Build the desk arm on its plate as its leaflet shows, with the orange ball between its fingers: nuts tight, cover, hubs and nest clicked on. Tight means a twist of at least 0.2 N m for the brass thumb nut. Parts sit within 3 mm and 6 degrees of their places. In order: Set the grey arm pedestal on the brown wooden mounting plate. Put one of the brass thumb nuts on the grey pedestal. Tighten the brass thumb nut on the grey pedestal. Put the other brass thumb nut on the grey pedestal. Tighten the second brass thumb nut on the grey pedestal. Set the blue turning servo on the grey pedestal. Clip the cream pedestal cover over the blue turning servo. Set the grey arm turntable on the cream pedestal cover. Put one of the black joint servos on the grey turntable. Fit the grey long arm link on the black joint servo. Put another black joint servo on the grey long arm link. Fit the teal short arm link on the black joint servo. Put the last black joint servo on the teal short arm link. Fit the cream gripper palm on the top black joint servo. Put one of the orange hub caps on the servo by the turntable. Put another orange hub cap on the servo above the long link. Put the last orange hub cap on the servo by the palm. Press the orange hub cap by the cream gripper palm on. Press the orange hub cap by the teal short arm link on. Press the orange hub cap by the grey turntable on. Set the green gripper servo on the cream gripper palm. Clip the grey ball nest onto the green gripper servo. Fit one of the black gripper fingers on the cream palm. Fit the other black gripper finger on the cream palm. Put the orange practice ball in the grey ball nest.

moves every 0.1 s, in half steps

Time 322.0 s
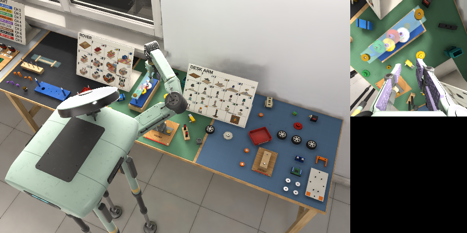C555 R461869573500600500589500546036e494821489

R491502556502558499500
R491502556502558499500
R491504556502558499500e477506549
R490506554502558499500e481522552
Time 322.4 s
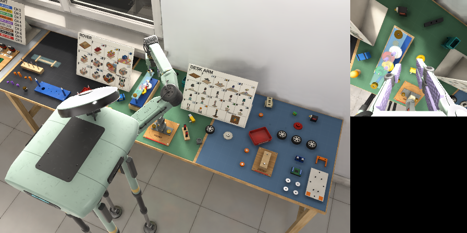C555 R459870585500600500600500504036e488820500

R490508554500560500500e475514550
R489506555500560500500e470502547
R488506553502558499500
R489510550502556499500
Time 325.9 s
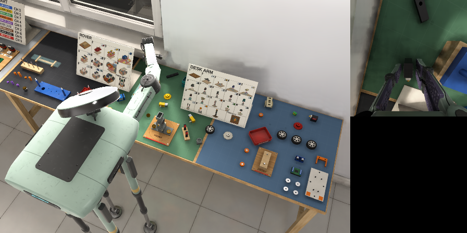C555 R449911628500600500498500400032e458844539

hold
hold
hold
hold
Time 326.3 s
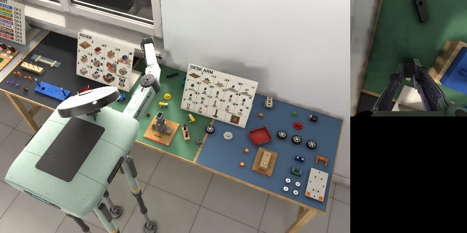C555 R449911628500600500498500400019e458844539

hold
hold
hold
R500472500
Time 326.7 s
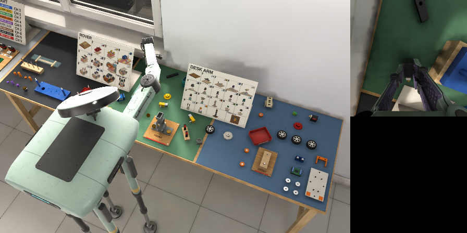C555 R449911628500600500498500400019e458844539

R500442500
R500414500
R498398501
R498390501
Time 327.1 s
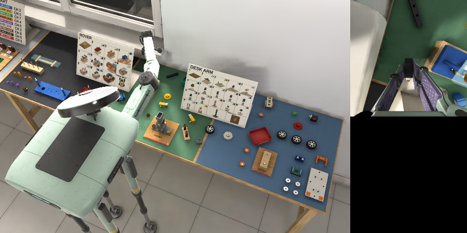C555 R449894629500600500498500400019e456837538

R499392498
R501396493500498500500
R503400481500494500500
R507420456500488500500
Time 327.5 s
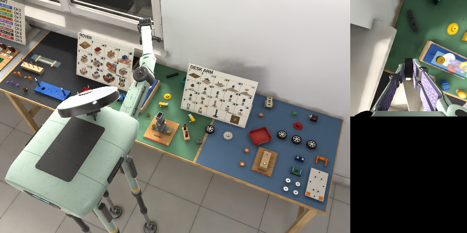C555 R449870627500600500500500400019e451827538

R513446429498480501500
R518468410498474501500
R517484397498472501500
R517494393496470502500e589488412
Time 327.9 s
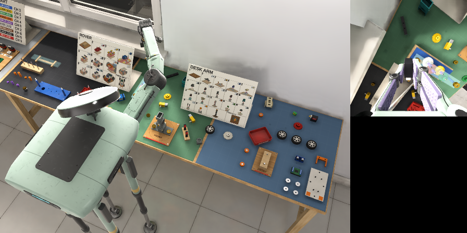C555 R452862609501600501517500402019e469817521

R518496390496470502500e584500410
R519494392499470503500e571498411
R517494393499470503500
R517494393496470502500
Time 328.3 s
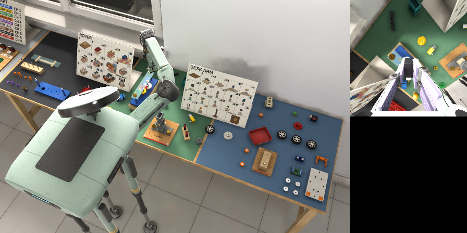C555 R456861585500600501539501408019e486815500

R518496394496470502500
R519496392498468501500
R518494390498468501500
R517494393498470501500
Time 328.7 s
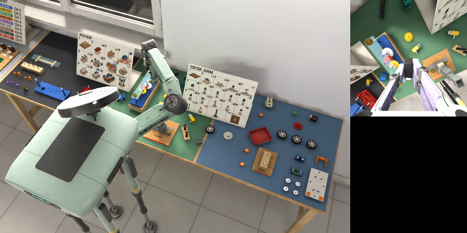C555 R460859561501600501560500420019e494816479

R517496393496470502500
R517496393496470502500
R517494393498468501500e513522399
R518494394498470501500e507524399
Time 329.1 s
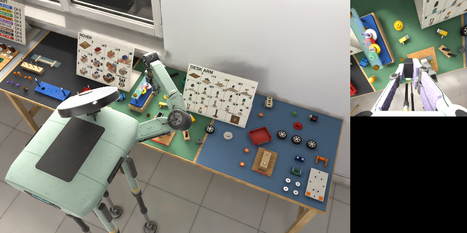C555 R464858538501600500576500436019e498820457

R517496393498470501500e502532403
R519500392498470501500e495532396
R518506399498472501500e477512390
R512524430498480501500e477506414
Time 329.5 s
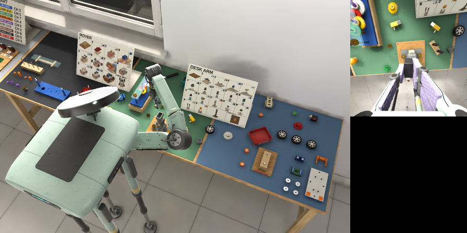C555 R468858515501600501589499454019e497825434

R505542465498490501500e491518458
R502534488498496501500e500518485
R499514498
R500500500
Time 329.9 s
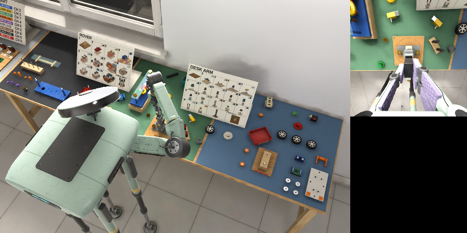C555 R469864510501600500591499458019e495828428

hold
hold
hold
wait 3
R500512500500498500500e497496493
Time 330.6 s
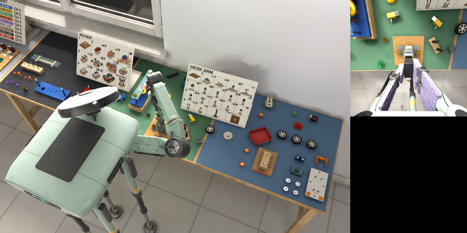C555 R469865510501600500591499458019e495828428

R502522499e493494490
R501524497e492492486
R499522498e491490489
R500524500e497498493
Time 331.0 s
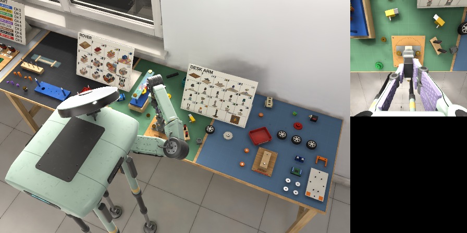C555 R469870510501600499591499459019e494826426

R500526500e501508497
R500518500e501508497
Re499502498
hold
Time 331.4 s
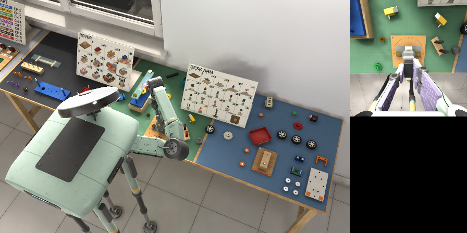C555 R469873510501600500591499459019e494827425

hold
hold
R500500500500500500512
hold
hold
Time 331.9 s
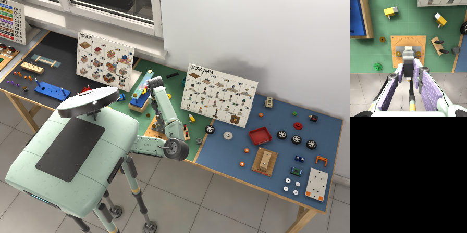C555 R469873510501600500591499459026e494827425

hold
hold
hold
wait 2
R500472500
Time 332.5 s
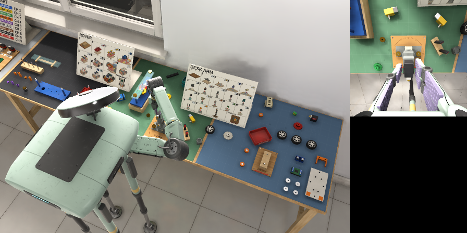C555 R469872510500600500591499459031e494827425

R502446506500496500503
R512444534498482501500
R523460564496468502506
R529482588494456502500
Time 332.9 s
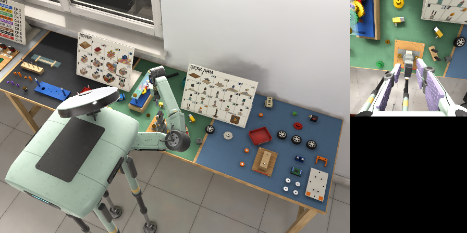C555 R472862520500600498597500475039e496823434

R533500597496450500506
R534508601496448500500
R534512601496448500505
R534512601497448499500
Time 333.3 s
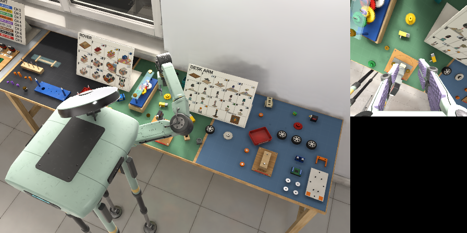C555 R480863542500600494599501514047e501825458

R535512603498446496504e492488593
R536510604498446496500e484482589
R537508604498446496500
R536510600498448496500
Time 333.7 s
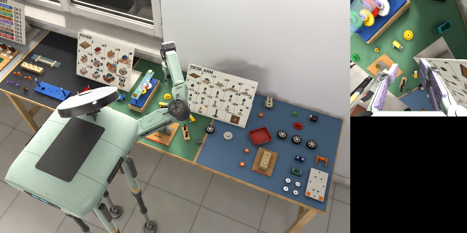C555 R488865564504600491586501552051e498824479

R536512600498448494500
R535510603498448494500
R537514602499446494503
R536530589500452496500
